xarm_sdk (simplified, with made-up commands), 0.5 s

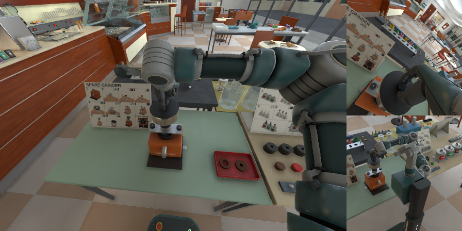R 482 78 338, -1 0 -100, 100 1 -1, 20, tips 15 28 124, 24 62 126, 6 63 125, -10 43 56, -22 42 51. Base. Head 6 46. Camera 134 6 637, 69 7 -72, 10 -99 0
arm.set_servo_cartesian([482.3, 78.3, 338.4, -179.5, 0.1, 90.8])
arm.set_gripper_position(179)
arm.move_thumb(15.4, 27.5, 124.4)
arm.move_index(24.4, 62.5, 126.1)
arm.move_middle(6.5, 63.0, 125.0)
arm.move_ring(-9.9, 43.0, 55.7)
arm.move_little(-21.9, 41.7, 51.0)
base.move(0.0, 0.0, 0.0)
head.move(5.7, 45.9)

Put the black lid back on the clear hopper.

arm.set_servo_cartesian([482.2, 78.8, 329.1, -179.5, 0.1, 90.8])
arm.set_gripper_position(48)
arm.move_thumb(18.4, 46.4, 118.5)
arm.move_index(22.1, 51.0, 123.1)
arm.move_middle(6.1, 56.0, 122.1)
arm.move_ring(-10.0, 43.2, 55.6)
arm.move_little(-21.3, 41.3, 51.4)
base.move(-0.1, 0.0, 0.0)
